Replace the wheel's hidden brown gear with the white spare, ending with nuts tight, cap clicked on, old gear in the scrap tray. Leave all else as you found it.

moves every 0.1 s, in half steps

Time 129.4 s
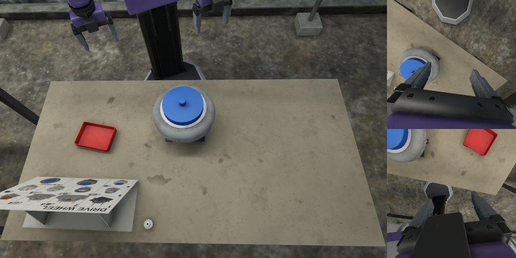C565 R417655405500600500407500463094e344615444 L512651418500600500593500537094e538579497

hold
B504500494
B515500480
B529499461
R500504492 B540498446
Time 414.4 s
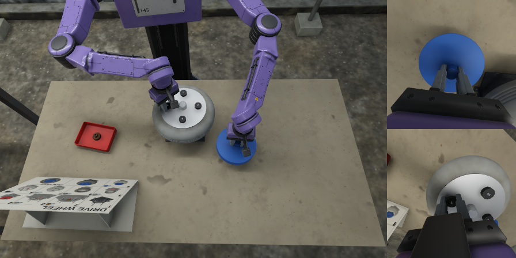C565 R470701367500600500583500556024e391651394 L537722336500600500401500512026e559656416

R499500499500650500500
R499500499500650500500e500458497
R499500499500650500500
R499500499500650500500e500458500
R499500499500650500500
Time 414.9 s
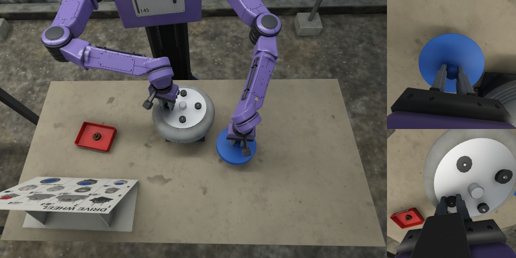C565 R470701367500600500594500466024e391642393 L537722336500600501401500512026e559656416

R499500499500650500500e504458501
R499500499500650500500
R499500499500650500500e506462503
R499500499500650500500
R499500499500650500500e509458505
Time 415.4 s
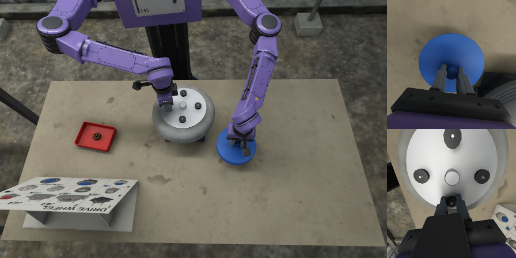C565 R470701367500600500507500400024e392634394 L537722336500600501401500512026e559656416

R499500499500650500500
R499500499500650500500e512454508
R499500499500650500500
R499500499500650500500e515454511
R499500499500650500500
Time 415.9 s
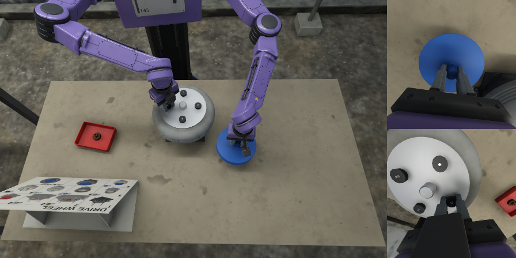C565 R470701367500600500417500444024e394624395 L537722336500600500401500512026e559656416

R499500499500650500500e521452513
R499500499500650500500
R499500499500648500500e525452517
R499500499500650500500e528452520
R499500499500642500500
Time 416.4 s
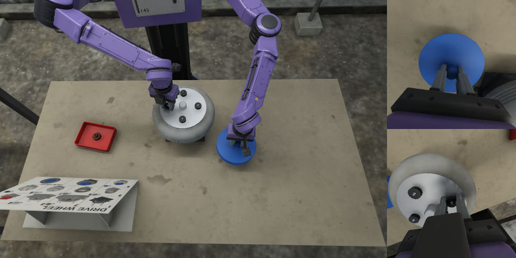C565 R470701367500600500410500543024e399614398 L537722336500600501401500512026e559656416

R499500499500604500500
hold
R499500499499522501500
hold
hold
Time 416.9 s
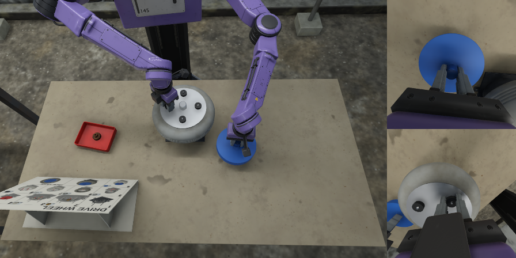C565 R470701367500600500430500572024e402610401 L537722336500600501401500512026e559656416

hold
R499500499500454500516e485520489 L504482498
R499500499500406500500 L507462495
R500500500500368500500e469548478 L512430492
R499500501499354501500 L515404492
